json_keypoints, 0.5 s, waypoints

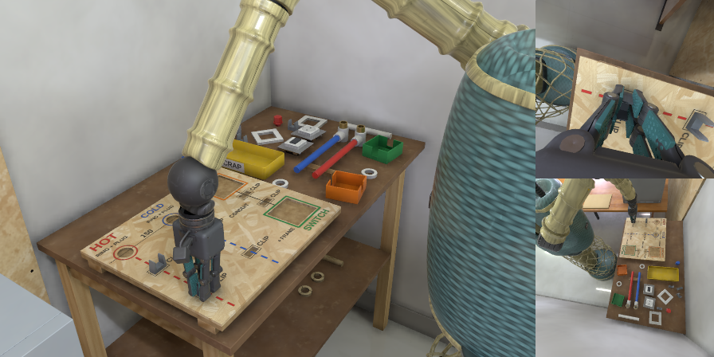R 552 238 59, 0 1 -100, 100 -3 0, 15. Base. Camera 11 809 739, 48 -72 -50, -84 -54 -3
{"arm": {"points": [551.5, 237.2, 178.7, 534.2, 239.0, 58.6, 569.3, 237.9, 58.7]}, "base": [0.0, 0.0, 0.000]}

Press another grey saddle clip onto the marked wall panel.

{"arm": {"points": [551.0, 236.0, 186.2, 528.0, 237.9, 66.0, 576.3, 236.5, 66.4]}, "base": [-0.1, 0.0, -0.001]}
